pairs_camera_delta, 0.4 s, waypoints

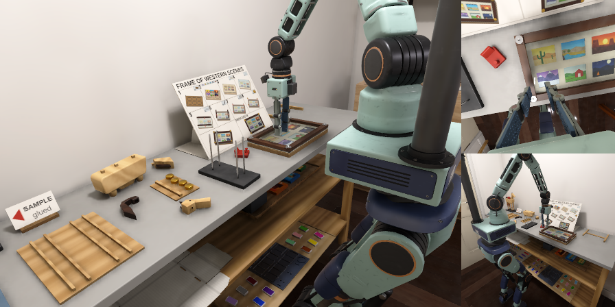R 183 -92 1106, 7 91 42, 61 -37 70, 35. Base. Camera 477, -6 -91 -41

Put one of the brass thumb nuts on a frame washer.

position x=-112 y=+47 z=-78 rotation rx=-0.5 ry=-2.0 rz=-0.5 | base forward=+0 left=+0 turn_left=+0.0
